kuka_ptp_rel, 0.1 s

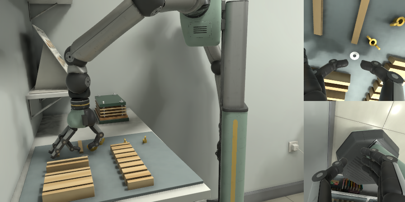R joints -26 15 -57 37 15 -10 -80, -99 -228 512, 1 0 -100, -71 71 -1, 31, tips 0 -25 145, 23 23 146, 0 24 147, -23 23 146. L joints 76 74 -112 80 -55 2 136, 423 569 895, 0 -1 -100, -78 -62 0, 24, tips 0 22 129, 23 -102 129, 0 -20 131, -23 -102 129. Torso joints 894. Base. Camera 32 1357 1236, 19 -96 -21, -98 -19 -3

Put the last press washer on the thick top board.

R: GRIP(30.5)
L: PTP_REL {A1 -0.86, A2 -0.70, A3 -0.05, A4 -0.83, A5 0.85, A6 0.21, A7 0.04}
L: GRIP(25.0)
